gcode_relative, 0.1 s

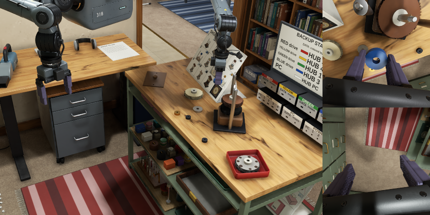R 300 -463 394, 0 0 -100, 0 100 0, 94. L 472 332 220, 0 -1 -100, 57 -82 0, 43. Base. Camera 1340 -1090 1099, -55 64 -54, 74 67 3

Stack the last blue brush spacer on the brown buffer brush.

T2 G91 G1 X24.5 Y3.0 Z15.7 A0.0 B0.0 C0.0 S32.7
